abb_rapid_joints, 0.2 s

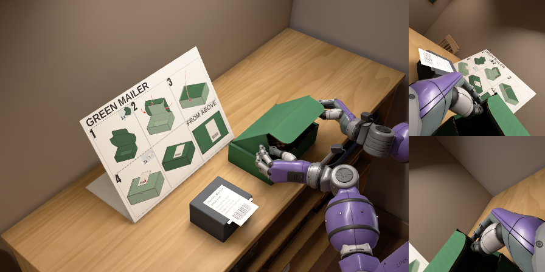R joints 33 27 -37 117 -50 -64 157, 550 -156 111, 92 35 -16, 36 -93 0, 0, tips 15 39 125, 22 54 126, 4 54 125, -12 51 122. L joints 45 23 -52 110 -49 -66 159, 567 59 111, 86 -48 -16, -49 -87 0, 0, tips 16 -40 125, 22 -55 126, 4 -55 125, -13 -52 121. Torso joints 411. Base. Camera 150 934 1035, 42 -60 -68, -82 -58 0
T_ROB_R: MoveAbsJ [32.9,27.4,-37.1,116.6,-50.1,-63.6,156.7], vmax, fine, tool0;
T_ROB_R: g_MoveTo 0.1;
T_ROB_R: Set_thumb [14.7,39.2,124.6];
T_ROB_R: Set_index [21.9,54.1,126.3];
T_ROB_R: Set_middle [3.9,54.3,125.1];
T_ROB_R: Set_ring [-12.5,50.9,122.1];
T_ROB_L: MoveAbsJ [44.9,22.9,-51.7,110.0,-48.6,-66.4,158.5], vmax, fine, tool0;
T_ROB_L: g_MoveTo 0.0;
T_ROB_L: Set_thumb [15.5,-40.5,124.8];
T_ROB_L: Set_index [21.9,-55.2,126.5];
T_ROB_L: Set_middle [4.3,-55.5,125.4];
T_ROB_L: Set_ring [-12.5,-52.0,121.5];
Set_torso [410.6];
Set_base [0.0,0.0,0.0];

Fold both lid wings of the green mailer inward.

T_ROB_R: MoveAbsJ [33.2,27.6,-37.2,116.4,-48.6,-63.2,156.0], vmax, fine, tool0;
T_ROB_R: g_MoveTo 0.0;
T_ROB_R: Set_thumb [15.8,45.2,123.6];
T_ROB_R: Set_index [20.9,50.1,125.3];
T_ROB_R: Set_middle [3.8,53.3,125.0];
T_ROB_R: Set_ring [-12.6,49.8,122.1];
T_ROB_L: MoveAbsJ [45.2,23.1,-51.8,110.0,-47.2,-65.9,157.9], vmax, fine, tool0;
T_ROB_L: Set_thumb [17.9,-58.4,117.9];
T_ROB_L: Set_index [19.6,-41.2,121.5];
T_ROB_L: Set_middle [4.2,-50.3,123.2];
T_ROB_L: Set_ring [-12.4,-49.7,120.2];
Set_base [-0.2,0.0,0.0];
